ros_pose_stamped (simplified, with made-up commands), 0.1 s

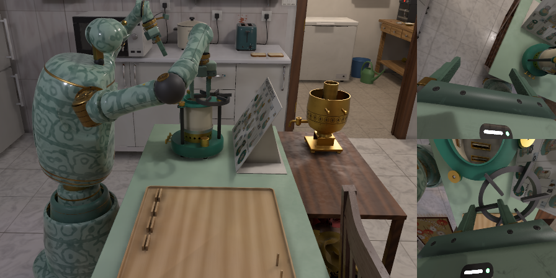R 503 -168 281, -1 0 -100, 100 0 -1, 48. L 415 342 346, 42 0 -91, -1 -100 0, 110. Base. Camera 272 -1500 705, 18 90 -41, 98 -19 1
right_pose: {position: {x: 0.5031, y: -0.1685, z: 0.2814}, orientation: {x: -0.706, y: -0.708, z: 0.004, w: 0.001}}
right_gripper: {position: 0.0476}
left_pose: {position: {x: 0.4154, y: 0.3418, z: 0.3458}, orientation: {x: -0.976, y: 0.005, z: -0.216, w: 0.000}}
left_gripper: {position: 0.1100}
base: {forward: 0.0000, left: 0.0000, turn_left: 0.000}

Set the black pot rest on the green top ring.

right_pose: {position: {x: 0.4892, y: -0.1189, z: 0.3019}, orientation: {x: -0.685, y: -0.729, z: -0.001, w: -0.001}}
right_gripper: {position: 0.0376}
left_pose: {position: {x: 0.4148, y: 0.3417, z: 0.3461}, orientation: {x: -0.976, y: 0.005, z: -0.216, w: 0.000}}
base: {forward: 0.0001, left: 0.0002, turn_left: 0.000}
